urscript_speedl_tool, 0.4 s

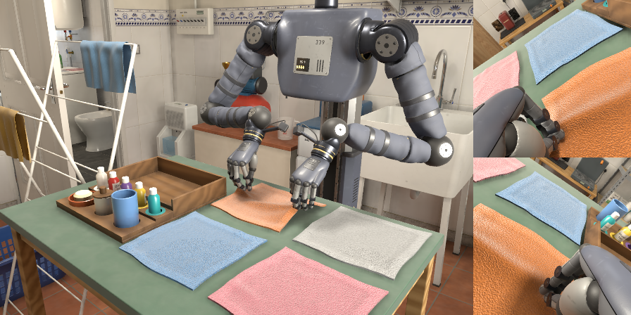R 32 466 1126, 9 99 -11, -65 -3 -76, 0, tips 11 43 123, 23 48 125, 4 52 126, -13 51 122, -27 52 109. L 163 465 1002, -12 99 7, 65 3 76, 0, tips 12 -43 120, 22 -46 124, 4 -55 123, -13 -47 122, -28 -49 109. Base. Camera 507, 0 32 95, 100 1 0

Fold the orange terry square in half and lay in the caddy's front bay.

speedl(in_tool([0.000, 0.000, 0.000, 0.00, 0.00, 0.00]), a=5) # right
rq_move(110) # right
set_thumb([-0.005, -0.107, 0.006]) # right
set_index([0.007, 0.102, 0.004]) # right
set_middle([-0.003, 0.098, 0.009]) # right
set_ring([-0.003, 0.094, 0.006]) # right
set_little([-0.006, 0.094, -0.002]) # right
speedl(in_tool([0.000, 0.000, 0.003, 0.00, 0.00, 0.00]), a=5) # left
rq_move(144) # left
set_thumb([-0.009, 0.132, 0.037]) # left
set_index([0.007, -0.144, 0.029]) # left
set_middle([0.000, -0.095, 0.013]) # left
set_ring([-0.008, -0.095, 0.008]) # left
set_little([-0.009, -0.103, 0.000]) # left
set_base([0.000, 0.000, 0.000])
